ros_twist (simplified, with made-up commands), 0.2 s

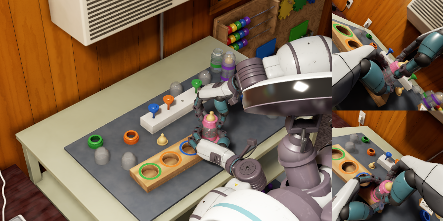R 627 -280 126, 0 1 -100, 98 19 0, 43, tips 22 24 153, 30 88 155, 6 88 154. L 622 -277 73, 70 -67 -23, -69 -72 0, 45, tips 21 -25 153, 29 -90 155, 6 -90 154. Base. Camera -217 691 1269, 56 -51 -66, -67 -74 1

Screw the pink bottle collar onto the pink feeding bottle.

right_twist: {linear: {x: 0.006, y: 0.003, z: -0.001}, angular: {x: 0.00, y: -0.01, z: -1.51}}
right_gripper: {position: 0.029}
right_thumb: {thumb_x: 0.000, thumb_y: 0.000, thumb_z: 0.000}
right_index: {index_x: 0.000, index_y: 0.000, index_z: 0.000}
right_middle: {middle_x: 0.000, middle_y: 0.000, middle_z: 0.000}
left_twist: {linear: {x: 0.000, y: 0.000, z: 0.000}, angular: {x: 0.00, y: 0.00, z: 0.00}}
left_gripper: {position: 0.030}
left_thumb: {thumb_x: 0.000, thumb_y: 0.000, thumb_z: 0.000}
left_index: {index_x: 0.000, index_y: 0.000, index_z: 0.000}
left_middle: {middle_x: 0.000, middle_y: 0.000, middle_z: 0.000}
cmd_vel: {linear: {x: 0.000, y: 0.000}, angular: {z: 0.00}}
